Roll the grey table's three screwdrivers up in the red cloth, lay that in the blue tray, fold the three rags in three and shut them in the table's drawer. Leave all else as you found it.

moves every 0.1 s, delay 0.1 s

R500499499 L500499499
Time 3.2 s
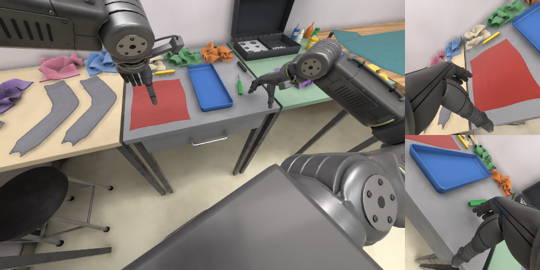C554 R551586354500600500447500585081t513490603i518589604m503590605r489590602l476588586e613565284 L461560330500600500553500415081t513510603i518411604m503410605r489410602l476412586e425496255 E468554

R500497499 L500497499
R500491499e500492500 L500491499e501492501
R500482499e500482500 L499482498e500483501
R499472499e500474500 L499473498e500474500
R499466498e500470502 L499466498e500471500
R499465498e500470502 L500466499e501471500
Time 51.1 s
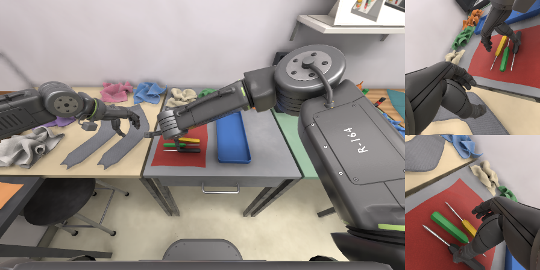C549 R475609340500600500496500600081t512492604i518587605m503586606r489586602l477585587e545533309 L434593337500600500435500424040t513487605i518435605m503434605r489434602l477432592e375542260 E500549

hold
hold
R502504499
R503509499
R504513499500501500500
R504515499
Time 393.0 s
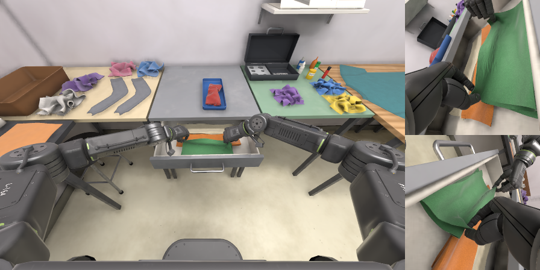C549 R530636358500593537401504489000t512534603i515545604m505538552r491536547l482535543e598574291 L476635360500596527424518437000t513466603i514453604m505462553r491464547l482465543e400576290 E500549

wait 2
Rt502510496i501490496m500500501r500500501 Lt501489496i502511496
Rt501505499i500495499m500500503r500499503l501498502 L499500499t500495498i501506498m500501504r500502502l500500502
R501499500t501495501i499504501m500500505r500498507l500499504 L499500500t500504500i500498500m500502506r500502506l501502506
R501499501t501493501i499506501m500499505r500499505l500499504e498498502 Lt499507501i499495501m500501505r500502507
Rt500490501i498509501l500499503e498498503 Lt500511501i499492501m500500503l500501503
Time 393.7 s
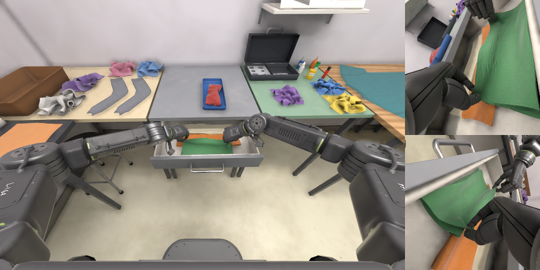C549 R530636358500593538401504489000t513532604i514547605m505538556r491534551l482534545e598575291 L475636360500596528424518437000t513467603i514453604m505464557r491466551l482467546e401576291 E500549

R500500501t500491500i499508500m500500502r500500502l500500501 L499499500t500510501i499492501m500500502r500500503l500500501
Rt500495500i500504500m500500502l500500501 L499500501m500500502l500500501
R501499501t500494500i500506500r500500502l501500501 Lt500506500i500494500m500500502
R501499501t500497500i500504500m500500502l501500501 L499500501t500503500i500496500m500500502l500500502
Rt500493500i500507500m500500502l501500501 Lt500506500i500494500m500500502
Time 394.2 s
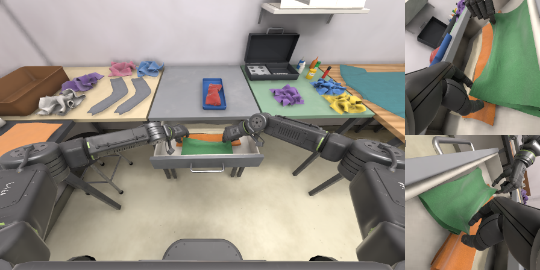C549 R530636359500593538401504489013t513522604i513557605m505537560r491534554l482533548e598574292 L475635361500596528424518437013t513479604i513443605m505464561r491466555l482467549e401576291 E500549

R501500500t500496500i500504500l500500501 L499499501t500503500i500497500
R501500500t500493500i500507500l500500501 Lt500507500i500494500
Rm500500501l500500501 Lt500505500
R500499500
hold
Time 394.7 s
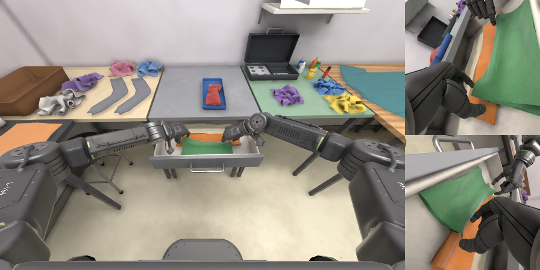C549 R531636359500593538401504489025t512514604i513565605m505537562r491534555l482533549e597574292 L475635362500596528424518437024t513486604i513435606m505464562r491466555l482467550e401575291 E500549

L500500499
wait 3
R500495500 L501495503
R501489501 L501490505t500499500
R502482501 L501484505501500500500
R504477500 L500479502502500500500t500497500i500503500
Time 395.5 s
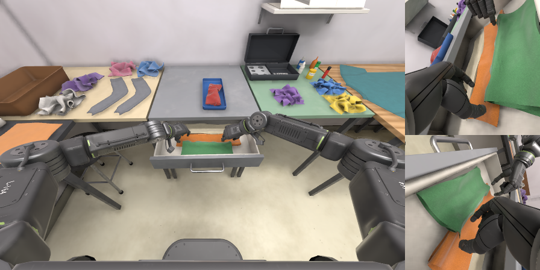C549 R531634360500593538401504489026t512513604i513566605m505537562r491534555l482533550e597573292 L475634363500596528424518437025t513487604i513435606m505464562r491466555l482467550e401575291 E500549

R507472498 L497473496505499500500t501491499i501509499l501500499
R510468496 L494468490507499500500t500498500i500502500l501500500
R513466495 L491465483508499499500t500493499i500507499
R514466494e513483493 L489466480507499499500t499501500i499499500
R511475495 L491475484
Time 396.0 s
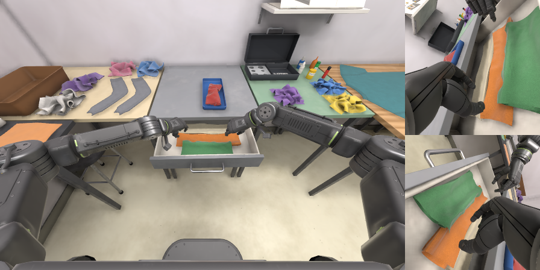C549 R534622359500593538401504489026t512513604i513566605m505537562r491534555l482533550e601569290 L473622360500594535425523438015t513480604i513441605m505464562r492466555l482467550e397572289 E500549

hold
L498495496
hold
hold
R500499499
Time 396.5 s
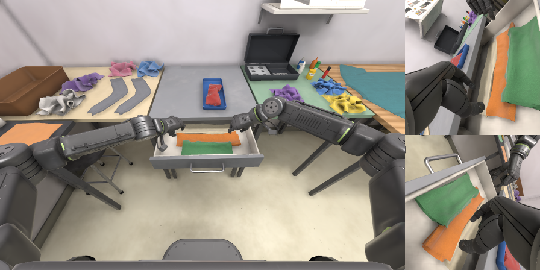C549 R536618358500593537401504489026t512513604i513566605m505537562r491534555l482533550e604566289 L471618357500593537425525438018t512482604i513440605m505464562r492466555l482467550e392571285 E500549

R505494497500502501500t500498500i500502500 L499499492503500500500
R515485493501505503500 L499497481507500500500t501489498i501511498m500500499r500500499l500500499
R524476489501509504500t500496500i500504500 L498495469511499500500t500499500i500501500m500499500r500500501l500500499
R530470486501512505500 L498494461514499499500t500497501i500503501l499500500e484513474
R532469485501514506500t500495500i500504500 L498495458515498499500t500500501i500501501m500500501r500500501l500500501e484516471
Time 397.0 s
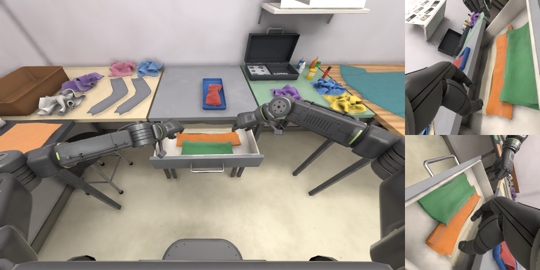C549 R541613356499592538400501495030t512511604i513569605m505537562r491534555l482533550e607564285 L471617351500590544426529440011t513477603i513444605m506463562r492466555l482467550e390573282 E500549

R532469485501515507500 L498497458516498499500e486517470
R532470485501515507500t501495500i500504500 L499498458517498499500t500496500i500506500l501500500
R531471484501515507500i500504500 L500499459518498499500t500495500i500505500
R530472483501516507500t500496500i500504500 L500502459518498498500i500505500
R529474482501518508500t500495500i500505500 L501507459519498498500t500496500i501506500
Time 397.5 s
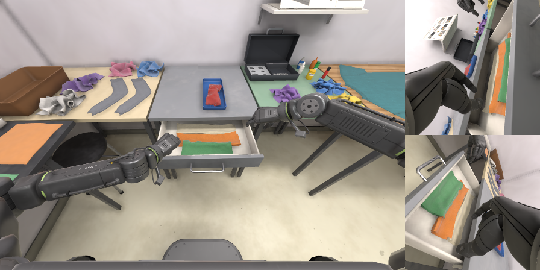C549 R554601351499592540402492516038t513505604i513574605m505537562r491534555l482533550e618559272 L471616336499577564428543446005t513474604i513449606m506464563r492466556l482467550e384580270 E500549

R526476483502519508500 L502515461519498499500t500496500i501506500
R524479483502520509500t500493500i500506500 L504524464519498499500t500496500i501506500
R521482485501517507500t500496500i500504500 L505529472516499499500t500496500i501505499
R518485488501512506500t500494500i500506500 L505531482512500499500t500496500e509523485
R516487491500507503500 L504531491507500500500t500495500e509518493
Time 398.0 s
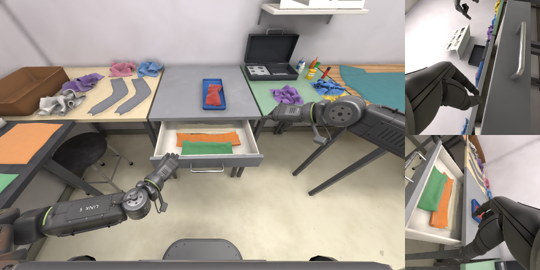C549 R565593345499591542410481540050t513497604i513582605m505537562r491534555l482533550e625555257 L472623323499559580430557457000t513469605i514457605m506464563r492466556l482467550e384591257 E500549

R513489492t500495499i500505499 L503530496t500495500i500501500e509514498
R511491493t500496499 L502530498t501491497i501509497m500500499r500500499l500500499
R509492494t500496499i500504499 L502529499t502478489i504523488m500500497r500500497l500500498
R507494496 L501524499t504473486i506529484
Lt502481492i504519491m500500497l501500498
